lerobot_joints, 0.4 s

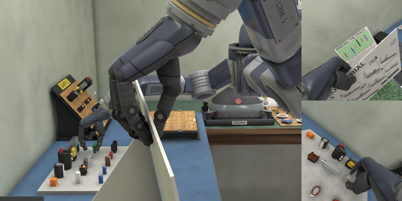R joints 24 63 -75 72 39 -59 34, 640 -71 53, 6 1 -100, 97 25 6, 13, tips 15 27 125, 15 66 126, 6 44 75, -10 40 66, -21 39 60. L joints 104 100 -39 35 84 -110 -45, 170 715 376, -3 -10 -99, -97 -24 5, 0, tips 15 -40 123, 20 -52 125, 3 -50 124, -13 -48 122, -28 -50 109. Torso joints 541. Base. Camera 7 1209 531, 30 -93 -22, -95 -30 -3
{"right_j1.pos": 23.8, "right_j2.pos": 63.3, "right_j3.pos": -75.2, "right_j4.pos": 71.7, "right_j5.pos": 38.7, "right_j6.pos": -59.4, "right_j7.pos": 33.8, "right_grip.pos": 13, "right_thumb_x.pos": 15.5, "right_thumb_y.pos": 27.4, "right_thumb_z.pos": 124.8, "right_index_x.pos": 15.0, "right_index_y.pos": 66.1, "right_index_z.pos": 125.6, "right_middle_x.pos": 6.2, "right_middle_y.pos": 43.8, "right_middle_z.pos": 74.5, "right_ring_x.pos": -10.0, "right_ring_y.pos": 40.2, "right_ring_z.pos": 66.0, "right_little_x.pos": -21.3, "right_little_y.pos": 39.4, "right_little_z.pos": 59.6, "left_j1.pos": 104.2, "left_j2.pos": 100.5, "left_j3.pos": -38.8, "left_j4.pos": 35.5, "left_j5.pos": 84.4, "left_j6.pos": -109.8, "left_j7.pos": -45.2, "left_grip.pos": 0, "left_thumb_x.pos": 14.9, "left_thumb_y.pos": -39.9, "left_thumb_z.pos": 123.3, "left_index_x.pos": 20.3, "left_index_y.pos": -52.3, "left_index_z.pos": 124.8, "left_middle_x.pos": 2.5, "left_middle_y.pos": -50.2, "left_middle_z.pos": 123.6, "left_ring_x.pos": -12.9, "left_ring_y.pos": -48.0, "left_ring_z.pos": 121.8, "left_little_x.pos": -27.9, "left_little_y.pos": -49.7, "left_little_z.pos": 109.4, "t1.pos": 541.3, "forward.pos": 0.0, "left.pos": 0.0, "turn_left.pos": 0.0}

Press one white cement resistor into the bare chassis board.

{"right_j1.pos": 23.6, "right_j2.pos": 62.1, "right_j3.pos": -75.6, "right_j4.pos": 70.8, "right_j5.pos": 37.7, "right_j6.pos": -58.1, "right_j7.pos": 33.8, "right_grip.pos": 0, "right_thumb_x.pos": 15.0, "right_thumb_y.pos": 37.7, "right_thumb_z.pos": 124.9, "right_index_x.pos": 16.3, "right_index_y.pos": 56.4, "right_index_z.pos": 125.8, "right_middle_x.pos": 6.3, "right_middle_y.pos": 43.8, "right_middle_z.pos": 74.9, "right_ring_x.pos": -10.0, "right_ring_y.pos": 40.4, "right_ring_z.pos": 66.9, "right_little_x.pos": -21.0, "right_little_y.pos": 39.4, "right_little_z.pos": 60.2, "left_j1.pos": 104.2, "left_j2.pos": 100.6, "left_j3.pos": -38.8, "left_j4.pos": 35.5, "left_j5.pos": 84.4, "left_j6.pos": -109.9, "left_j7.pos": -45.1, "left_grip.pos": 0, "left_thumb_x.pos": 18.4, "left_thumb_y.pos": -73.5, "left_thumb_z.pos": 104.4, "left_index_x.pos": 19.3, "left_index_y.pos": -29.0, "left_index_z.pos": 112.4, "left_middle_x.pos": 4.2, "left_middle_y.pos": -43.1, "left_middle_z.pos": 119.6, "left_ring_x.pos": -12.1, "left_ring_y.pos": -44.8, "left_ring_z.pos": 120.3, "left_little_x.pos": -27.8, "left_little_y.pos": -49.7, "left_little_z.pos": 109.4, "t1.pos": 541.4, "forward.pos": -0.1, "left.pos": -0.2, "turn_left.pos": 0.0}
